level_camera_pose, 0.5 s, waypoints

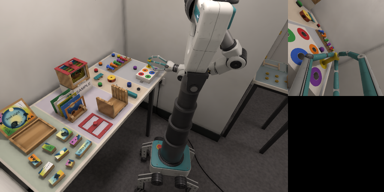R 72 702 1173, -88 4 47, 39 -51 77, 18, tips 0 -13 198, 14 9 199, -13 9 199. Base. Camera 1595, 3 68 74, 100 -4 0
R518676543412504547539449577018t500500500i500500500m500500500 B500500500

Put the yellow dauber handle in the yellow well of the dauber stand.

R518679543412504547539450577003t500516495i472486487m527488488
